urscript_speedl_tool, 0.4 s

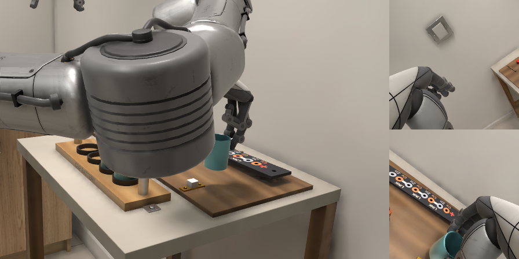R 60 241 759, -1 100 -1, 82 2 58, 36, tips 14 22 134, 26 75 135, 6 75 136, -11 46 60. L -364 37 1230, 0 100 0, -81 0 -59, 104, tips 9 10 133, 25 -112 135, 6 -113 135, -11 -113 131. Base. Camera 343, 2 28 96, 100 -7 0

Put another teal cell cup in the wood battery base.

speedl(in_tool([0.177, -0.116, -0.089, 0.05, 0.01, 0.00]), a=5) # right
rq_move(202) # right
set_thumb([0.000, 0.000, 0.000]) # right
set_index([0.000, 0.000, 0.000]) # right
set_middle([0.000, 0.000, 0.000]) # right
set_ring([0.000, 0.000, 0.000]) # right
speedl(in_tool([-0.001, 0.000, 0.000, 0.00, 0.00, 0.00]), a=5) # left
rq_move(0) # left
set_thumb([0.000, 0.000, 0.000]) # left
set_index([0.000, 0.000, 0.000]) # left
set_middle([0.000, 0.000, 0.000]) # left
set_ring([0.000, 0.000, 0.000]) # left
set_base([0.000, 0.000, 0.000])
